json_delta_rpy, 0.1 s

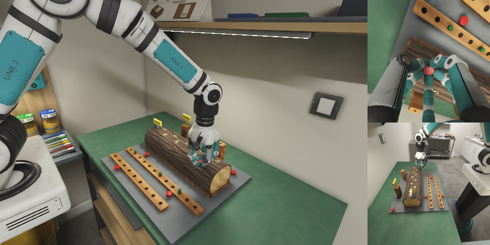R 566 -176 144, 0 -1 -100, 41 91 -1, 16, tips 0 -16 145, 16 -5 146, 9 13 146, -9 12 146, -15 -5 146. Base. Camera 132 -538 561, 62 66 -43, 74 -67 4

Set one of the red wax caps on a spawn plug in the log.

{"arm": {"position": {"x": 12.2, "y": 6.4, "z": 2.1}, "grip": 0.01}}
